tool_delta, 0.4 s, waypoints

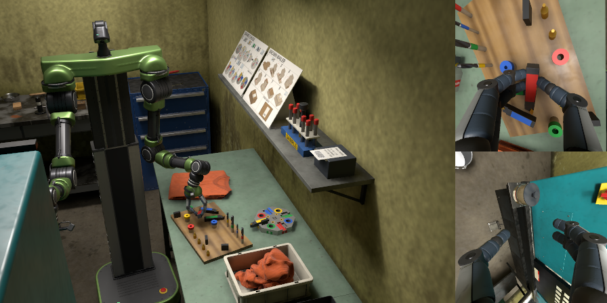R -637 1057 1208, 18 74 -65, 20 -68 -71, 70, tips 0 -44 146, 12 43 147, -12 43 147. L -162 1283 1827, 25 93 -27, -97 25 -3, 14, tips 0 17 145, 12 -14 146, -12 -14 147. Base. Camera 1386, -1 46 89, 100 1 0

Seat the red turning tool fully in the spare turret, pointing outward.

R501500501500500500501t500499500i500501500m500501500 L501484503513505599486t500475488i500519492m500521490 B500500500
